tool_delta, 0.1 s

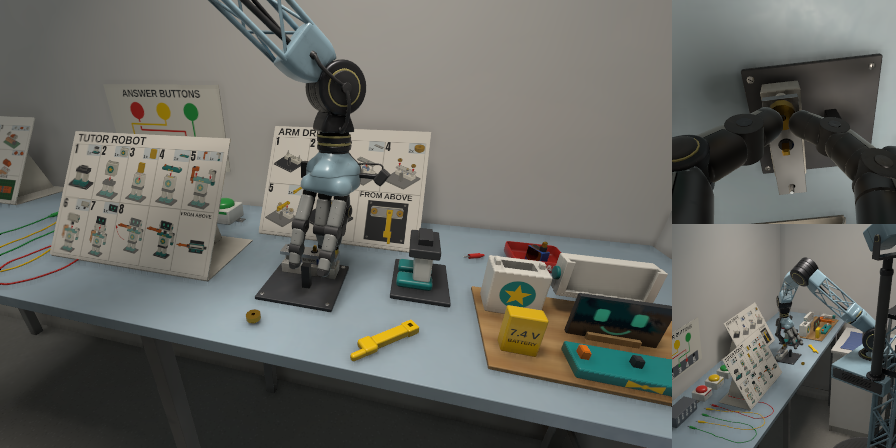R -5 281 551, -1 100 -3, -40 -3 -92, 4, tips 0 -13 173, 30 106 171, 0 14 176, -30 96 176. Base. Camera 369, 0 41 91, 100 0 0

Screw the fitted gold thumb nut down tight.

R499499509500499502496t500501500i500502499m500491498r500500500 B500500500
